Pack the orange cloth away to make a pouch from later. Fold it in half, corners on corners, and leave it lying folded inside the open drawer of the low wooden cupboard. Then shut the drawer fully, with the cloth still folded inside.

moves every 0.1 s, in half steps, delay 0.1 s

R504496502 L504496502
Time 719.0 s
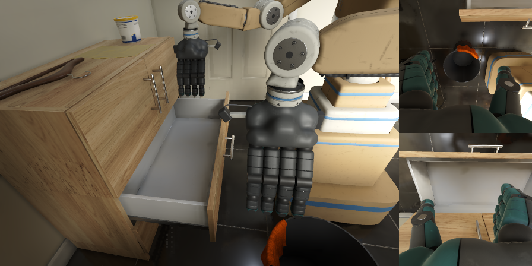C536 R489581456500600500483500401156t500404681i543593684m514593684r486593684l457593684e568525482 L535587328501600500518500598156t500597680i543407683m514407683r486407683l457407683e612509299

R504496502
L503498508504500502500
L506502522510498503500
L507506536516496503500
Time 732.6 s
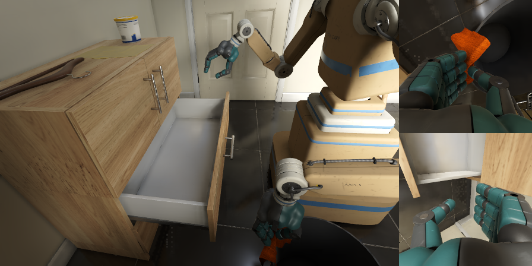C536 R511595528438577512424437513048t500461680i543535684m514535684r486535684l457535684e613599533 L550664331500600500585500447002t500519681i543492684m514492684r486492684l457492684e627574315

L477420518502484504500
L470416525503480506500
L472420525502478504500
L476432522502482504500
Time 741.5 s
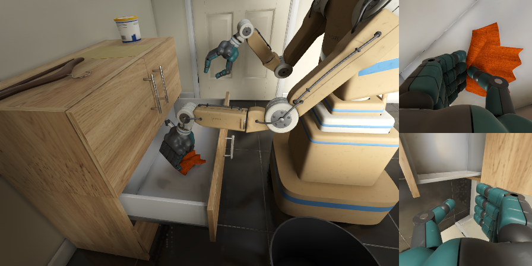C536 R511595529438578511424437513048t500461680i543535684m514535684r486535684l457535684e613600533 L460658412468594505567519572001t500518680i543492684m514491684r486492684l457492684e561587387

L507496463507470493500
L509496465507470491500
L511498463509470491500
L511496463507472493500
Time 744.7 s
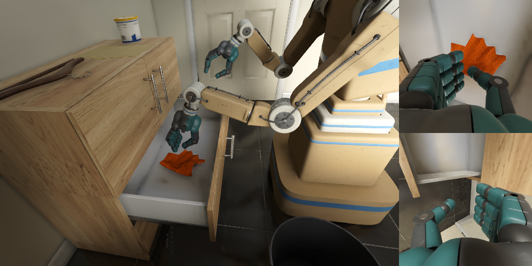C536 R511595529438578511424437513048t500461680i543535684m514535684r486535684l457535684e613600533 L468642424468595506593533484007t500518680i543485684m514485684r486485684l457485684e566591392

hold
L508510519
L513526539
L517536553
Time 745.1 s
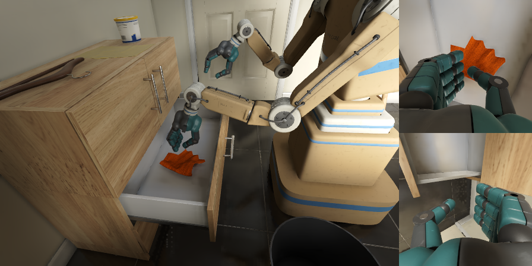C536 R512595529438578511424437513048t500461680i543535684m514535684r486535684l457535684e613599533 L469644427468595506593532484007t500518680i543485684m514485684r486485684l457485684e566591393

L517540557
L514542543
L510542523
L505536508
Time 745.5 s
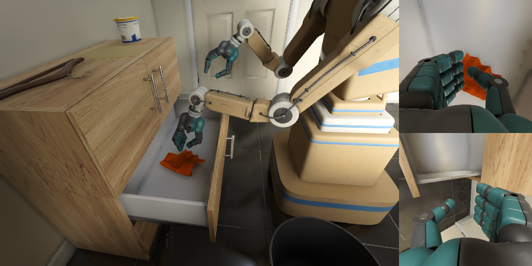C536 R511595529438578511424437513048t500461680i543535684m514535684r486535684l457535684e613600533 L471654437468595505593532484007t500518680i543485684m514485684r486485684l457485684e569592402

L502528500
L502512498
hold
hold
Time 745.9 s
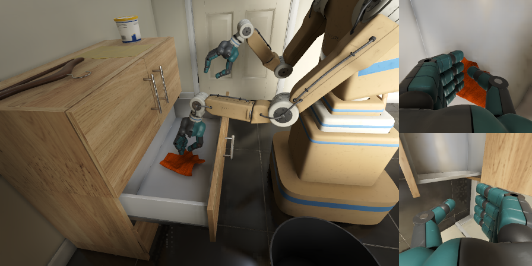C536 R511595529438578511424437513048t500461680i543535684m514535684r486535684l457535684e613600533 L472660437468595506593532484007t500518680i543485684m514485684r486485684l457485684e570592403

L502500498
L502504498
L502506498
L502508500
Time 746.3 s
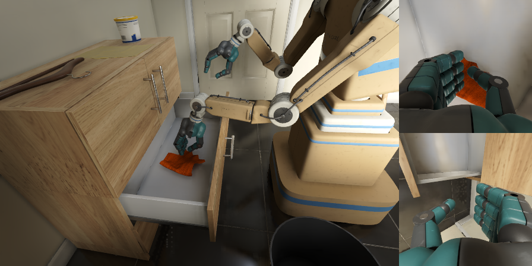C536 R511595529438578511424437513048t500461680i543535684m514535684r486535684l457535684e613600533 L472661437468595506593532484007t500518680i543485684m514485684r486485684l457485684e570592403

L502508500
L502506500
L502506500
L502508500
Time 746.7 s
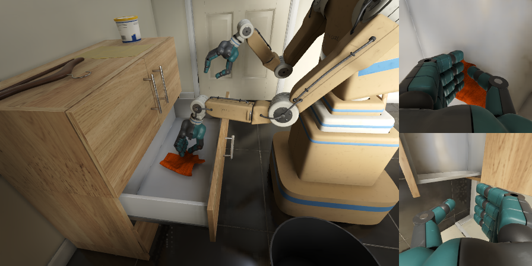C536 R511595529438578511424437513048t500461680i543535684m514535684r486535684l457535684e613600533 L472663437468595506593532484007t500518680i543485684m514485684r486485684l457485684e570592403

L500508498
L502496498
hold
hold
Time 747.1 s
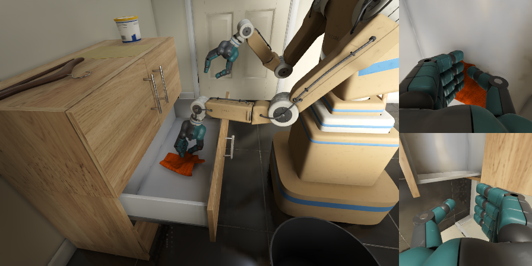C536 R511595529438578511424437513048t500461680i543535684m514535684r486535684l457535684e613599533 L472664437468595506593532484007t500518680i543485684m514485684r486485684l457485684e569592403

hold
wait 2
L505498516500506502500
L509498531502512502500
L509498539504514502500
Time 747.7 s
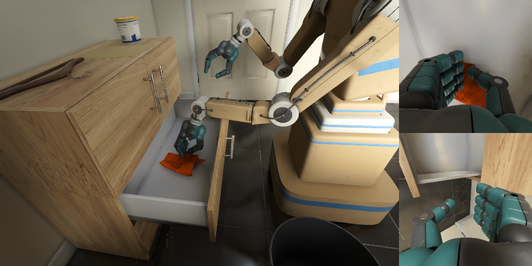C536 R511595529438578511424437513048t500461680i543535684m514535684r486535684l457535684e613599533 L472664437468595506593533483007t500518680i543485684m514485684r486485684l457485684e570592403

L509498539504514502500
L511498539502516502500
L511498539502516502500
L511498539504514500500
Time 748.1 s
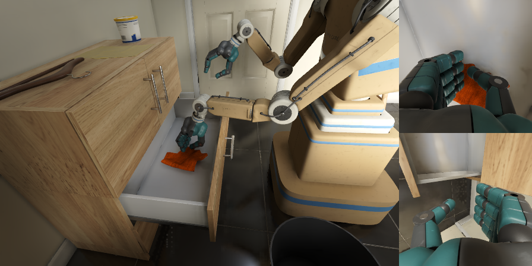C536 R511595529438578511424437513048t500461680i543535684m514535684r486535684l457535684e613600533 L474664447468594512590534472007t500518680i543485684m514485684r486485684l457485684e571592407

L510498541504514500500t500502501
L510498541504514502500
L511498539504514502500
L511498539504514502500
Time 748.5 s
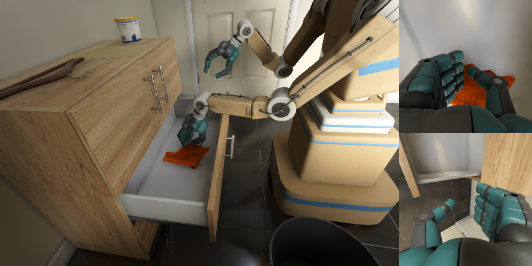C536 R511595529438578511424437513048t500461680i543535684m514535684r486535684l457535684e613600533 L476664457469593517586535463006t500517680i543485684m514485684r486485684l457485684e571590410

L511498539504516502500
L511498539504516502500t500503502
L511498539504514502500
L512498541504514502500
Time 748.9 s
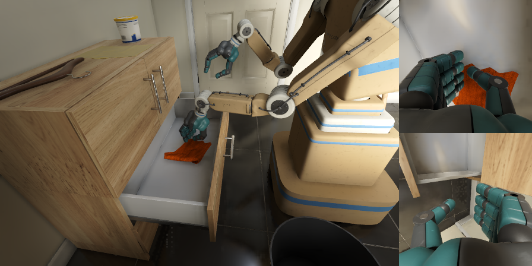C536 R512595529438578511424437513048t500461680i543535684m514535684r486535684l457535684e613600533 L478664465470593523581537454006t500518680i543485684m514485684r486485684l457485684e571589413

L512500541504514502500t500503501
L511500539504514502500
L511500539504514500500
L512500541504516500500
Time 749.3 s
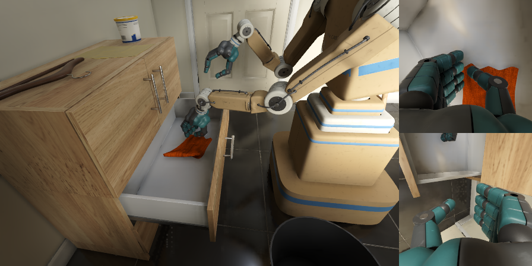C536 R512595529438578511424437513048t500461680i543535684m514535684r486535684l457535684e613600533 L479664473472592528576539448007t500518680i543485684m514485684r486485684l457485684e570587417

L514500541504516502500t500504501
L513498539504514502500
L513498537504514502500
L513500539504514502500t500504501
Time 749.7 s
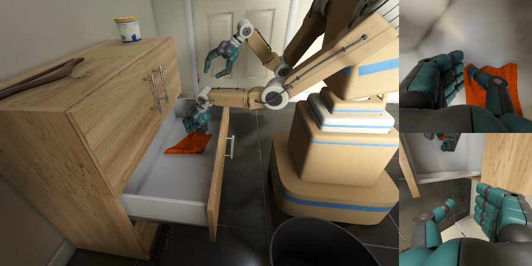C536 R512595529438578511424437513048t500461680i543535684m514535684r486535684l457535684e613600533 L482664484475591533568541439007t500518680i543485684m514485684r486485684l457485684e568584421

L513500539504514500500
L515500539504514500500
L515498539504516502500
L515498539504516502500
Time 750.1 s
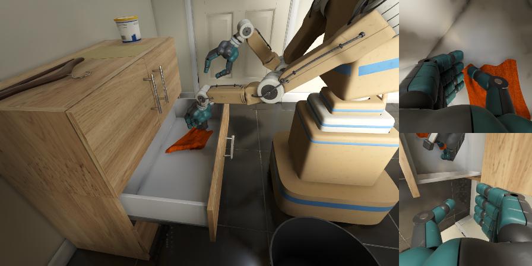C536 R511595529438577511424437513048t500461680i543535684m514535684r486535684l457535684e612600533 L483664493478590538561543433007t500518680i543485684m514485684r486485684l457485684e564579425

L513498533504512500500t500504502
L512498517504506500500
L510498501502502500500
hold
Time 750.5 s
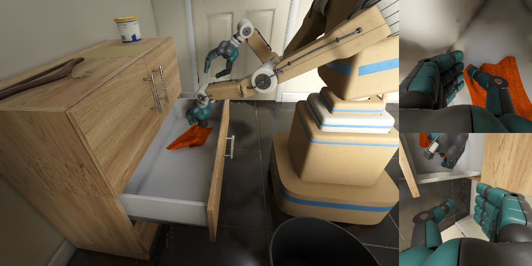C536 R511595529438577511424437513048t500461680i543535684m514535684r486535684l457535684e612600533 L485664500481589541554545429007t500518680i543485684m514485684r486485684l457485684e560571429

Lt500505502
L509496493t500507502i500498500m500498500r500498500l500498500
R497500494 L507482485t500513501i500492499m500492499r500492499l500492499
R495502488 L502466474t500521501i500487500m500487500r500487500l500487500
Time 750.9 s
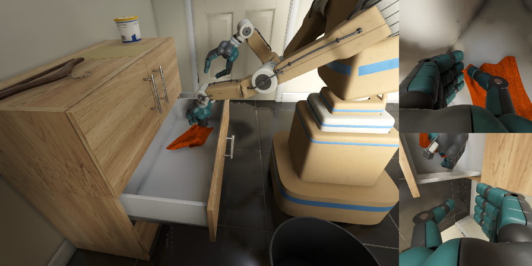C536 R511595529438578511424437513048t500461680i543535684m514535684r486535684l457535684e612600533 L485664500481589541554545429007t500518680i543485684m514485684r486485684l457485684e561572429

R495504486500502500500 L497456468502498500500t500520500i500483500m500483500r500483500l500483500
R493508485498502498500 L497454462502490498500t500512499i500486500m500486500r500486500l500486500
R488512481498502498500 L498458454502482496500t500505499i500492500m500492500r500492500l500492500
R486514477498504498500 L498470456501474494500
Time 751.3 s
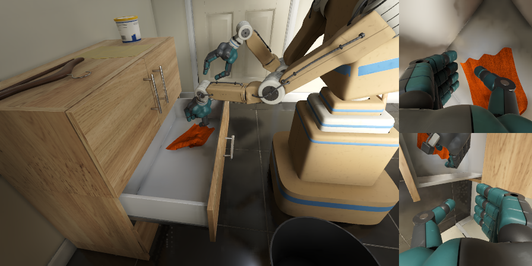C536 R510598526439578511423438515048t500461680i543535684m514535684r486535684l457535684e611601528 L485656494480589541556545431043t500537681i543468684m514468684r486468684l457468684e567582424

R486516475498504498500 L498484458501468492500
R484516475498502498500 L501490462503464492500
R484518475498502498500 L501490462503464492500
R486520473498504498500 L501490464503466490500
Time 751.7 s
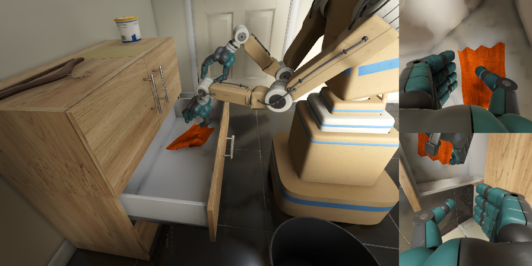C536 R506602521440579511422439518048t500461680i543535684m514535684r486535684l457535684e609602518 L484653485476589538573542446047t500538681i543465684m514465684r486465684l457465684e572588420

R486522473498504498500 L501490464501466490500
R486522475496504500500 L499492462501464492500
R486522477496504500500 L501492464503466492500
R488524479498502496500 L501490464503466492500
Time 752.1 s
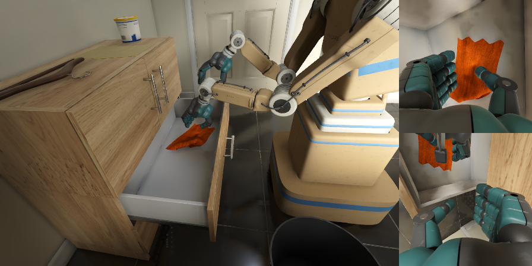C536 R502607516441580511422441521048t500461680i543535684m514535684r486535684l457535684e608603510 L484651477473591533588537469047t500538681i543465684m514465684r486465684l457465684e575591417

R488524479497502492500 L501492464501466492500
R488526481497502490500 L501492464501466492500
R488528481497502490500 L501490464501466492500
R490528481497502490500 L499492464501466492500
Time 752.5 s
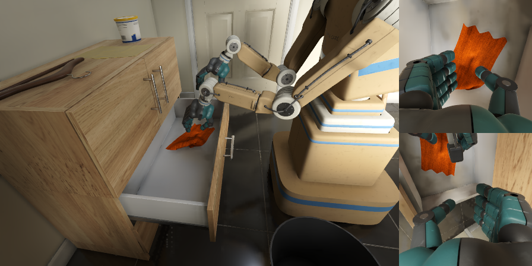C536 R499614512446584510420446524048t500461680i543535684m514535684r486535684l457535684e606602505 L484650469471592527595532495047t500538681i543465684m514465684r486465684l457465684e578593415

R490528483497502490500 L499492464503466492500
R491530485497502492500 L501490464503466492500
R493530485497502492500 L501490464501466490500
R493530485497502490500 L499492466501466490500
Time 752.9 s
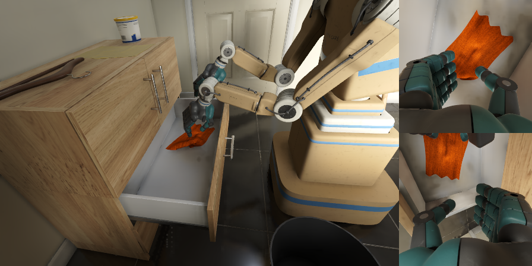C536 R497621508453588509416452527048t500461680i543535684m514535684r486535684l457535684e602600503 L483649461470593521594526521047t500538681i543465684m514465684r486465684l457465684e578594413

R491530485497502490500 L499490466503466492500
R491530485497502490500 L501490464501466492500
R493530485497502490500 L501492464501466492500
R493528485497502490500 L499492466503466492500
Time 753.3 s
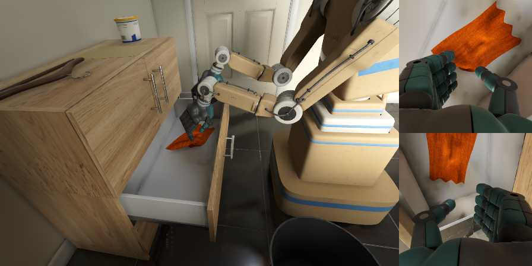C536 R495629505460591508413460529048t500461680i543535684m514535684r486535684l457535684e599598502 L483647453472595514587519546047t500538681i543465684m514465684r486465684l457465684e577594410

R493530487497502492500 L499490464503466492500
R491526489497502492500 L499490464501466492500
R495524488497502492500 L501492464501466490500
R495520490497502494500 L499492464501466490500
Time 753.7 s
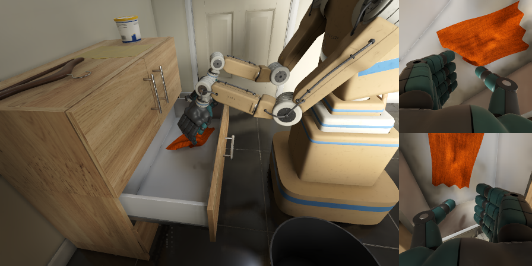C536 R493636502467594506411467531048t500461680i543535684m514535684r486535684l457535684e594596502 L483646445475596509572513568047t500538681i543465684m514465684r486465684l457465684e575594407

R495518490497502494500 L499490464503466492500
R495514492497502494500 L501490466501468492500
R497512492 L499492470501472494500
R497510494500500498500 L500494478501478494500
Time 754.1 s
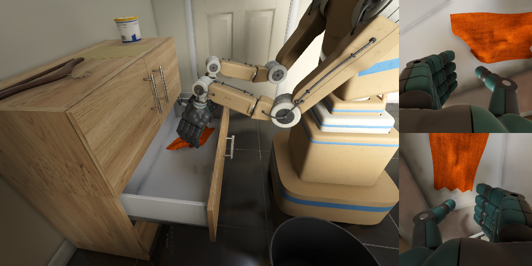C536 R492641500472596505410472533048t500461680i543535684m514535684r486535684l457535684e591594502 L483645438479598505555508583047t500538681i543465684m514465684r486465684l457465684e571593403

R499508494500500496500 L500494482502484496500
R500502496 L501494490500492498500
R502498500
hold
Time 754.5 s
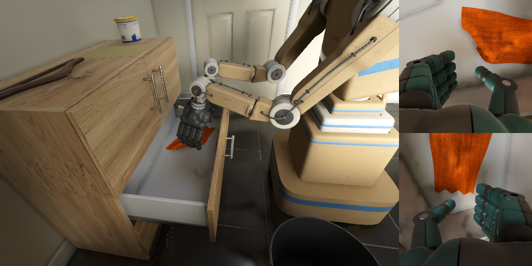C536 R491644498475597505409475534048t500461680i543535684m514535684r486535684l457535684e590593501 L482644433482598503542505591047t500538681i543465684m514465684r486465684l457465684e570592401

hold
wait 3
R502496498
hold
hold
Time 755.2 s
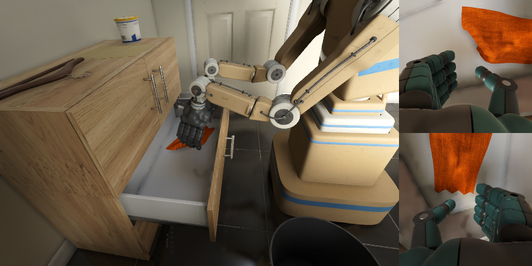C536 R491644498475597505409475534048t500461680i543535684m514535684r486535684l457535684e590593501 L482644433482598503542505591047t500538681i543465684m514465684r486465684l457465684e570592401

hold
R502490502500500502500 L500496504500510500500t500505500i500495500m500495500r500495500l500495500
R502482504 L501494510498522498500t500510500i500489500m500489500r500489500l500489500
R503478506500500502500 L501492514496530498500t500515500i500485500m500485500r500485500l500485500
R503478506500500504500 L501494514496536498500t500518500i500483500m500483500r500483500l500483500
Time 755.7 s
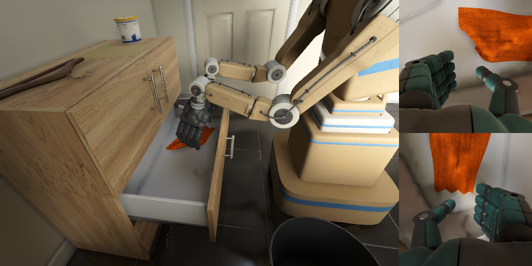C536 R491643498474596505410474534048t500461680i543535684m514535684r486535684l457535684e590593501 L482644434483598504547505588051t500540681i543463684m514463684r486463684l457463684e569592401

R505478506500500504500 L501496514496536498500t500518500i500484500m500484500r500484500l500484500
R505476506500500504500 L499492514496536498500
R505472506500500504500 L499492516498536498500
R505470506500500504500 L501494516498536498500
